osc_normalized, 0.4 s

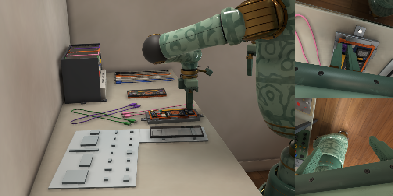R 379 -255 890, -1 0 -100, 0 -100 0, 110. L 452 105 797, 0 0 -100, -82 57 0, 10. Base. Camera -504 1121 1285, 73 -61 -31, -65 -76 -3

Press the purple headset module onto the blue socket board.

[0.000, 0.000, 0.000, 0.000, 0.000, 0.000, -1.00, -0.002, 0.000, -0.066, 0.000, 0.000, 0.000, 1.00, 0.000, 0.000, 0.000]
